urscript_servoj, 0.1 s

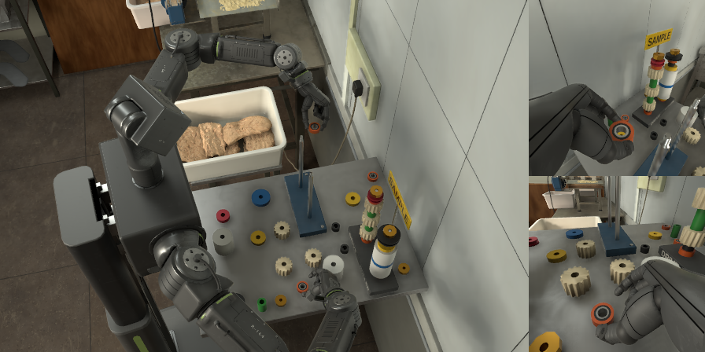R joints 60 64 -98 104 130 -36 -35, 365 -157 32, -48 40 -78, 64 77 0, 28, tips 13 11 105, 13 67 105, 5 37 63, -8 34 56, -17 33 50. L joints 78 64 -77 98 121 -53 4, 511 181 253, -32 -53 -78, -85 52 -1, 14, tips 13 -21 104, 12 -58 105, 6 -38 53, -8 -36 47, -18 -35 43. Torso joints 802. Base. Camera 91 -784 1476, 16 57 -81, 95 -32 -4
servoj([1.0424, 1.1140, -1.7068, 1.8174, 2.2696, -0.6272, -0.6179]) # right
rq_move(166) # right
set_thumb([0.013, 0.011, 0.105]) # right
set_index([0.013, 0.067, 0.105]) # right
set_middle([0.005, 0.037, 0.063]) # right
set_ring([-0.008, 0.034, 0.056]) # right
set_little([-0.017, 0.033, 0.050]) # right
servoj([1.3599, 1.1096, -1.3525, 1.7139, 2.1163, -0.9283, 0.0660]) # left
rq_move(209) # left
set_thumb([0.013, -0.021, 0.104]) # left
set_index([0.012, -0.058, 0.105]) # left
set_middle([0.006, -0.038, 0.053]) # left
set_ring([-0.008, -0.036, 0.047]) # left
set_little([-0.018, -0.035, 0.043]) # left
set_torso([0.802])
set_base([0.000, 0.000, 0.0000])

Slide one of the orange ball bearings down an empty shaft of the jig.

rq_move(164) # right
set_middle([0.005, 0.037, 0.062]) # right
set_little([-0.018, 0.033, 0.051]) # right
servoj([1.4301, 1.1153, -1.3533, 1.7808, 2.1663, -1.0063, 0.0760]) # left
rq_move(254) # left
set_thumb([0.014, -0.035, 0.101]) # left
set_index([0.014, -0.045, 0.102]) # left
set_ring([-0.008, -0.035, 0.048]) # left
